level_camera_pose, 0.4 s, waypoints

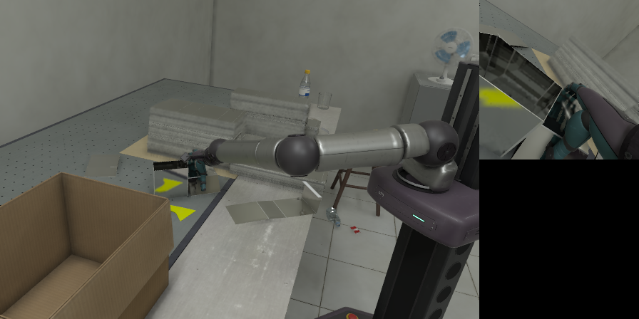R -100 648 1228, -11 96 25, -39 -27 88, 96, tips 15 -32 110, 21 125 111, 4 124 114, -13 124 110, -29 117 92. Camera 679, 4 42 91, 100 -8 0
R475662557489596525461473588096t500500500i500500500m500500500r500500500l500500500

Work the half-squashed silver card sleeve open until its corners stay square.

R475662557488596527461471587096t500502501i500498501m500498501r499500500l500499501
